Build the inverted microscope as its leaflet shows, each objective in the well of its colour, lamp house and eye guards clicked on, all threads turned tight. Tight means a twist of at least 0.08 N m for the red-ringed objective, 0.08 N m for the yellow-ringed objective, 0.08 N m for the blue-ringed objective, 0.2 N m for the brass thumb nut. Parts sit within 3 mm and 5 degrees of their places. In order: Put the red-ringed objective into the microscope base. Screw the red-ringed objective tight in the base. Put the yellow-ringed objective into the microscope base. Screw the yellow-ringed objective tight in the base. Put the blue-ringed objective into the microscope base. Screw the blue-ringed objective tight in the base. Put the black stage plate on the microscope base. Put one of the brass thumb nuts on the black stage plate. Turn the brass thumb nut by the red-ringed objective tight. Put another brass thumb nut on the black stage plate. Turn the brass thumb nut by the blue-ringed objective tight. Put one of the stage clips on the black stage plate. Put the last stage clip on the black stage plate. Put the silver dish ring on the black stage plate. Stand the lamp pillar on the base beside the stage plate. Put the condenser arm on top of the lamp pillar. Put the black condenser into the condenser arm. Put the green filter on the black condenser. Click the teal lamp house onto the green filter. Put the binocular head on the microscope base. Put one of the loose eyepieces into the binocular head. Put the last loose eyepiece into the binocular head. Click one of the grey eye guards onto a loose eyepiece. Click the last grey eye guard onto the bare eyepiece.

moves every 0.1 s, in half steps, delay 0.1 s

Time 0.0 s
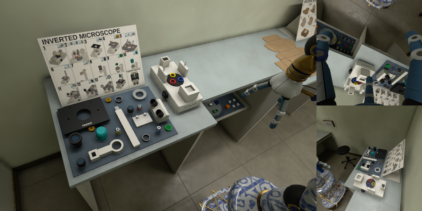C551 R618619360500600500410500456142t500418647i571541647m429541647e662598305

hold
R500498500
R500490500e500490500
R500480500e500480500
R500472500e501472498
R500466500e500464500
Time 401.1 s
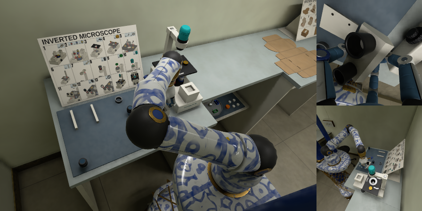C551 R530662388500600501584499555041t500456646i507519639m493519639e511585309

R536420531500418500500e536432531
R553442543498418499500t500541483i487477487m513477486e538438550
R562460550498418499500t500541484i488478488m512477487e542444560
R569474555500418500500t500540485i488478489m512478488e544450566
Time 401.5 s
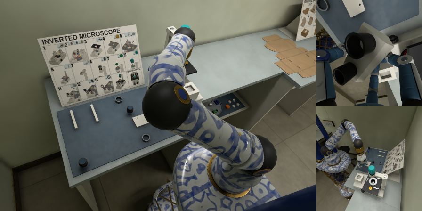C551 R540644395500600500528500596040t500456646i507519639m493519639e521568318

R572482557500418500500e546456571
R575488561500422500500i489478489m511478488e549464573
R573494560502432501500t500539486i489479489m511478489e548474570
R553508543502456501500e532488553
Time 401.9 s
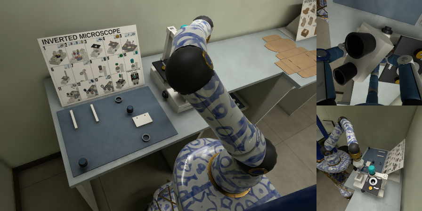C551 R556641408500600500468500595041t500456647i507519639m493519639e532560334

R527520522501478498500t500538486i490479490m510479490
R508514506
R502502501
hold
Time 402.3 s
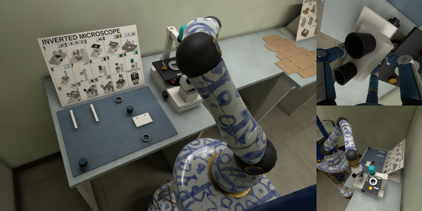C551 R562644412500600500454500589041t500456646i507519639m493519640e533560339

hold
R501506498496500498500
R501514498492500494500
R500516500
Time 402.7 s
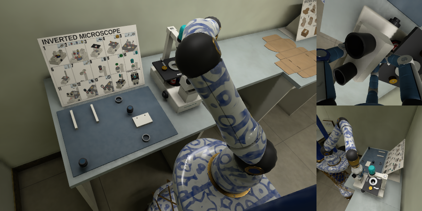C551 R562646412501600498454502589041t500456646i507519639m493519640e532561340

R500514500
R501514498
R501514498
R500514500
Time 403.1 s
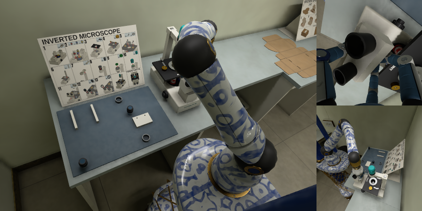C551 R562649412503600497454504589041t500456646i507519639m493519640e532563341

R499508502
R500500500
hold
hold
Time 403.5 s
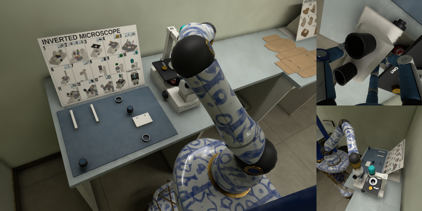C551 R562651412503600497454504589041t500456646i507519639m493519640e532563342

R500504500t500520496i493492496m507492496
Rt500499500i499500500m501500500
Ri501500500m499500500
Rt500498500i502500500m498500500
Rt500499500i503500500m497500500
Rt500498500i503501501
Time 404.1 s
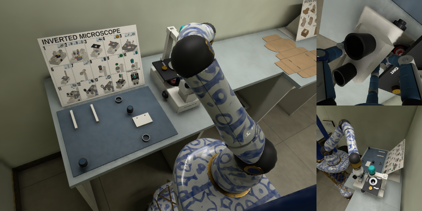C551 R562651412503600497454504589045t500453647i508521639m492521640e532563342

Rt500492500i519504505m481504505
Rt500487500i533511506m467511506
Rt500491500i531507505m463508505
Rt500497500i520502503m478502503
